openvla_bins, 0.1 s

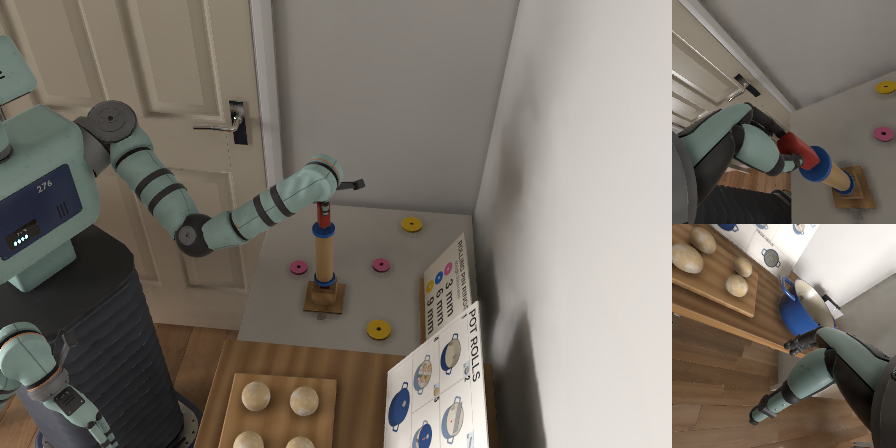R -426 366 1097, -1 73 69, 81 41 -43, 81, tips 13 -10 103, 18 89 104, 3 90 105. L -31 -40 1408, 12 67 73, 34 66 -67, 12, tips 14 -22 105, 14 -55 105, 5 -38 53. Base. Camera 1262, 0 -73 -69

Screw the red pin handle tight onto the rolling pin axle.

128 128 128 128 128 128 255 128 128 128 128 128 128 128 128 128 128 130 129 128 128 128 0 128 128 128 128 128 128 128 128 128 128 128 128
